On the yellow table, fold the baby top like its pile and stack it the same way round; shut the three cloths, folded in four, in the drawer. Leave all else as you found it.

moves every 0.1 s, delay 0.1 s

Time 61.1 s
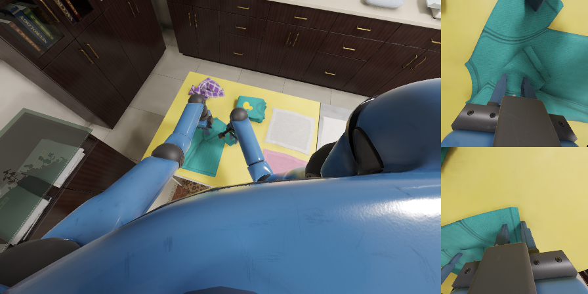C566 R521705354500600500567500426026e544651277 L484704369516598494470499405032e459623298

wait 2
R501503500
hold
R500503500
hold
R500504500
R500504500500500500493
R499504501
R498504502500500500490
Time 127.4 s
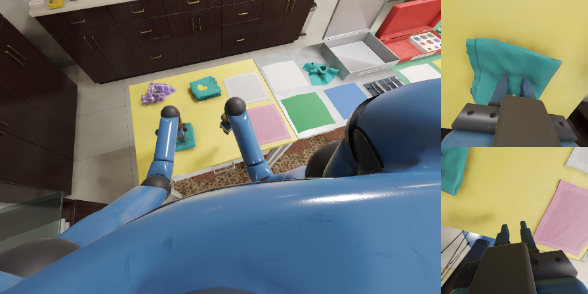C566 R511677356495598517569491572026e542651279 L447703357500600501528501404030e445641279

B498500500
hold
B500500500
hold
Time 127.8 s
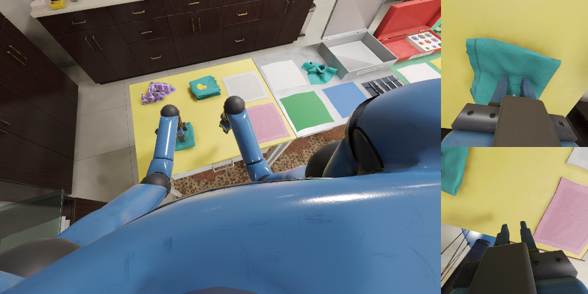C565 R510677358495598517569491572026e541650283 L446703360500600501528501404030e444640283

B498500500
B488500500
B473501500
B457501500
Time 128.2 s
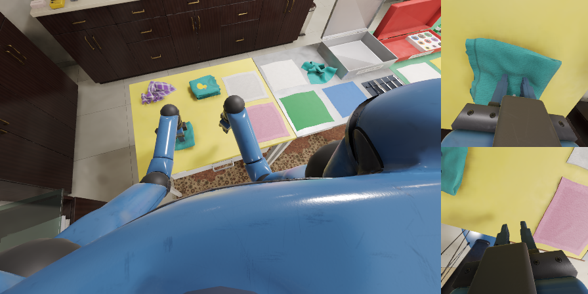C565 R510677358495599516569492572026e541650283 L446703360500600500528500404030e444639283

B445501500
B441501500
B444501500
B454501500
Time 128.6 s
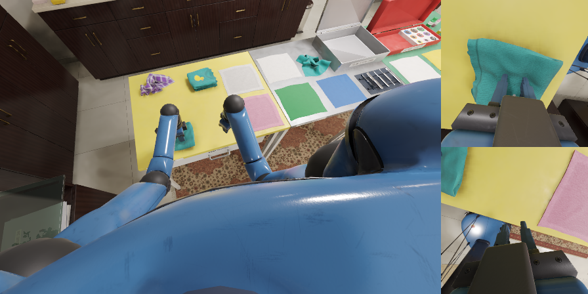C565 R509677359495598517569492572026e540650285 L446703361500600500528500404030e444639285

B469501500
B486500500
L498507509
hold
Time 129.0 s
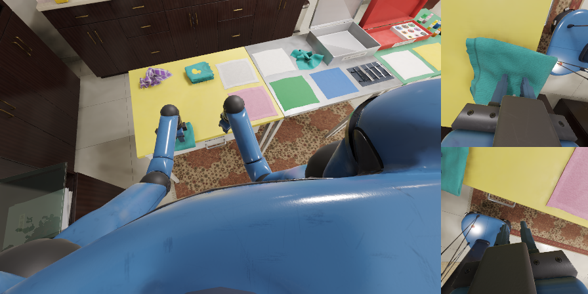C565 R509676360494598517569491572026e540650287 L446702362500600501528501404030e443639287

hold
hold
hold
hold
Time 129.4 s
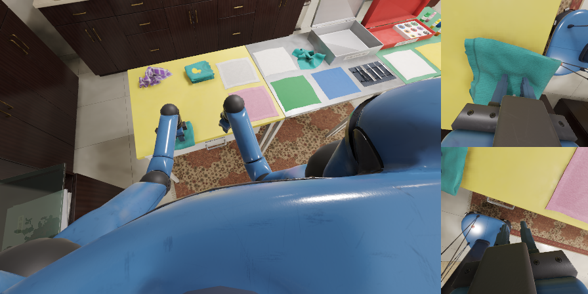C565 R510677359495599516569492572026e541650284 L446703360500600500528500404030e444639284

hold
hold
hold
L500503502
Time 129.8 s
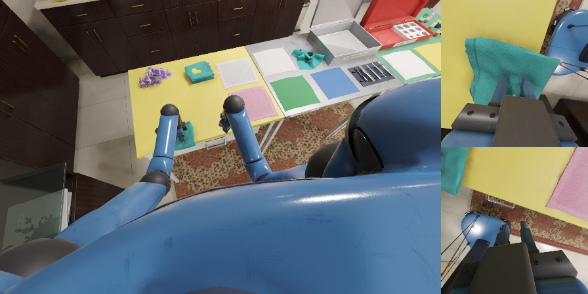C565 R509677359495598517569491572026e540650285 L446703361500600501528501404030e444639285

hold
L500502502
hold
hold
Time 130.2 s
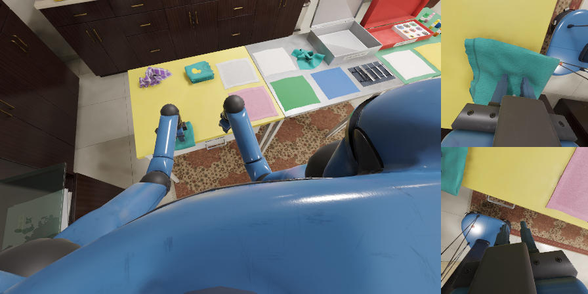C565 R509677359495598517569492572026e540650285 L446703361500600501528501404030e444639285

L499502503
L499497502501500500500
L500490502503500501504
L500483501504500502500
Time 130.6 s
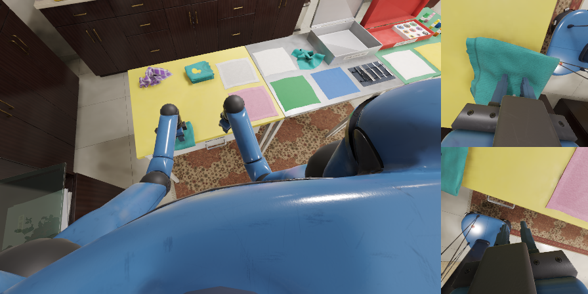C565 R509677359495598517569492572026e540650285 L446702361500600501528501404030e444639284

L500479500505499502508
L501482500507499502500
L501489499508500503509
L501494497510500503500
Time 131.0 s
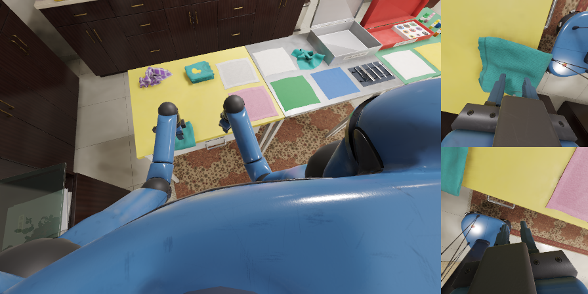C565 R509677359495598517569492572026e540650285 L446693360497599510529510405038e444642279

L502497495512500504503
L502498492513500504500
L503498491513500504504
L504499489512500504500
